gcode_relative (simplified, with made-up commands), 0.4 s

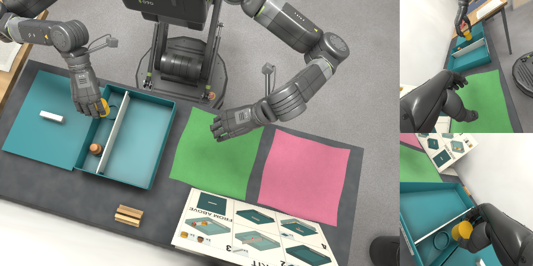R 446 -109 122, 14 -1 -99, 89 43 12, 39, tips 15 20 124, 22 73 126, 4 74 125, -12 67 122, -28 69 109. L 429 300 152, 0 0 -100, -35 94 0, 70, tips 15 -4 125, 21 -89 126, 4 -89 125, -13 -90 121, -27 -92 108. Base. Camera 685 261 982, -25 -5 -97, -23 97 0

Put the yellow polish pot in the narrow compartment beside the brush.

T1 G91 G1 X-10.3 Y3.2 Z-1.3 A-0.2 B-0.4 C0.7 S24.4
T2 G91 G1 X0.3 Y0.1 Z-0.2 A0.0 B0.0 C0.0 S70.0
